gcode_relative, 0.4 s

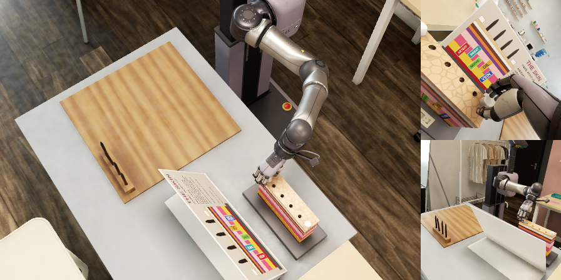R 524 -409 187, 0 0 -100, 2 -100 0, 31, tips 13 17 105, 18 61 105, 4 61 106, -10 62 102. Base. Camera 894 -854 1576, -37 24 -90, 58 82 -2

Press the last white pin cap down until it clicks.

G91 G1 X-7.4 Y19.0 Z7.6 A0.0 B0.0 C0.0 S31.9
